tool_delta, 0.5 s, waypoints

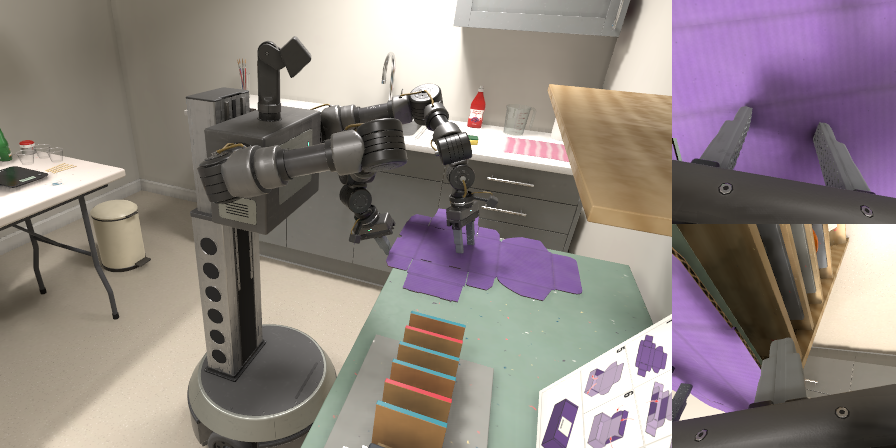R 186 647 1129, 53 84 12, -80 45 39, 0. L 409 614 1120, 20 96 -17, -67 0 -75, 60. Base. Camera 1491, 2 45 89, 100 -5 0

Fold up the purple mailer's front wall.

R494479484500500500501 L499501510500499500501 B500500499
